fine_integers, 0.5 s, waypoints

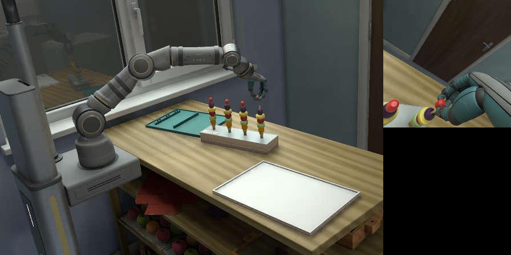R 629 -258 213, 2 7 -100, 96 -29 0, 5, tips 12 29 104, 21 49 105, 6 45 105. Base. Camera -479 -1388 746, 53 76 -37, 79 -61 -12
62889,-25822,21297,-24905,-18419,-801,516,1190,2899,10395,2099,4860,10538,554,4489,10456,0,0,0

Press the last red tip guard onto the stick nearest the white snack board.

62997,-26664,20897,-25008,-18362,-909,0,1490,4099,9995,1900,4063,10239,518,4107,10269,-3,-16,-1
